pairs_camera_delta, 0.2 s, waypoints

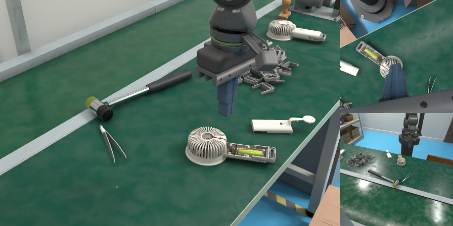R 97 -9 736, 0 83 56, -75 37 -55, 0. Camera 573, -1 -83 -56

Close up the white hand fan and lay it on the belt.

position x=+23 y=+18 z=+47 rotation rx=+0.6 ry=-12.3 rz=-8.6
